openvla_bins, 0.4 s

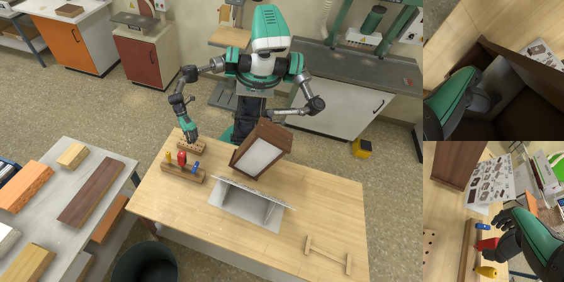R -122 -24 1178, -14 70 70, 71 56 -41, 57, tips 15 11 124, 21 83 125, 4 83 125, -12 83 122, -28 85 110. L 273 49 1227, -35 75 -56, 2 -59 -81, 8, tips 21 -39 123, 21 -63 127, 6 -59 126, -13 -55 121, -27 -53 109. Base. Camera 1209, 3 -60 -80

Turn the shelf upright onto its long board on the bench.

128 128 128 128 128 128 151 128 128 128 128 128 128 128 128 128 128 128 128 128 128 128 128 128 128 128 128 128 0 128 129 129 128 128 127 128 128 128 128 127 129 128 129 128 128 128 128
